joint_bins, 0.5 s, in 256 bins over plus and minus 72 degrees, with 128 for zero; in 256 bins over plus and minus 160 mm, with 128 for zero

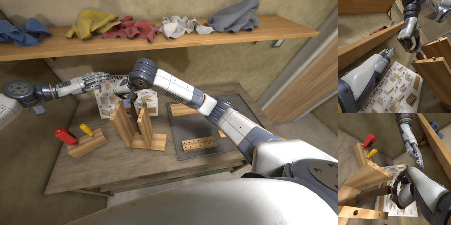R joints 57 13 -55 105 41 -81 7, 542 70 335, 24 -3 -97, 51 85 10, 0, tips 18 35 107, 19 53 108, 6 45 64, -10 42 57, -22 41 52. L joints 63 61 -65 91 136 -44 -66, 592 203 347, 21 -49 -84, -34 77 -54, 30, tips 56 -104 74, 27 -144 97, 4 -154 102, -18 -145 97, -40 -123 85. Torso joints 873. Base. Head -14 52. Camera 123 -18 738, 60 -15 -79, -24 -97 0

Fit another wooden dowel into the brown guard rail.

127 128 127 127 127 130 128 0 128 128 128 128 128 128 128 128 128 128 128 128 128 128 128 128 128 128 128 128 128 128 78 128 128 128 128 128 128 128 128 128 128 128 128 128 128 128 128 128 128 128 128 128
